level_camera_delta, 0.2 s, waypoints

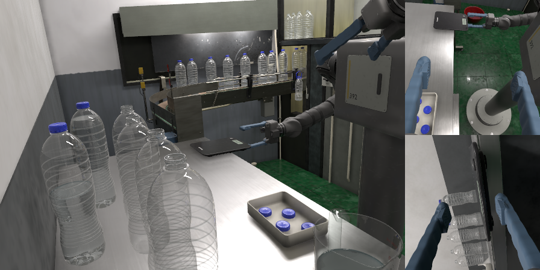R 150 412 1274, -92 1 -38, 1 100 0, 70. L 324 54 717, -21 57 80, 97 2 24, 124. Camera 437, -2 29 96, 100 8 0

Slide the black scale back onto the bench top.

R503485501500499501500 L500500500
